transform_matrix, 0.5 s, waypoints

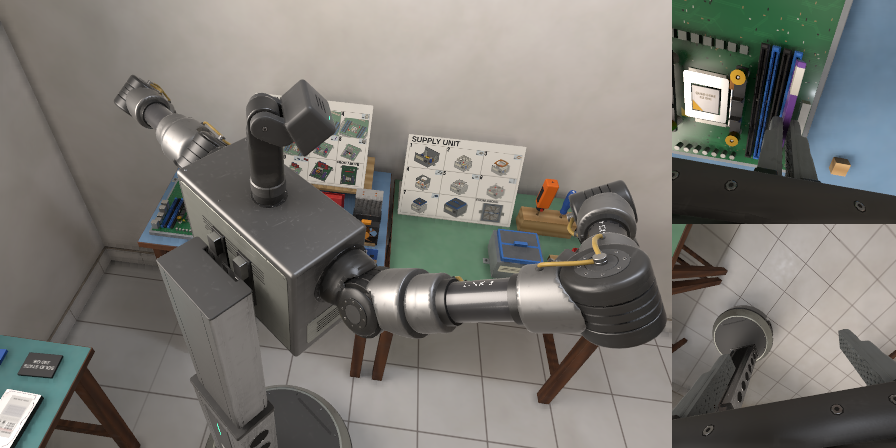R 400 -490 1320, 0 0 -100, 0 -100 0, 110. L 234 570 915, -1 0 -100, 62 -78 0, 5. Base. Camera -340 -548 2129, 50 47 -73, 72 -69 4
right matrix: 1.000 0.001 -0.002 0.400 0.001 -1.000 0.003 -0.490 -0.002 -0.003 -1.000 1.320; gripper: 0.110
left matrix: 0.784 0.620 -0.005 0.234 0.620 -0.784 0.001 0.570 -0.004 -0.004 -1.000 0.915; gripper: 0.005
base: 0.000 0.000 0.000

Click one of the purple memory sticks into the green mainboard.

left matrix: 0.784 0.620 -0.005 0.234 0.620 -0.784 0.000 0.571 -0.004 -0.003 -1.000 0.906; gripper: 0.000
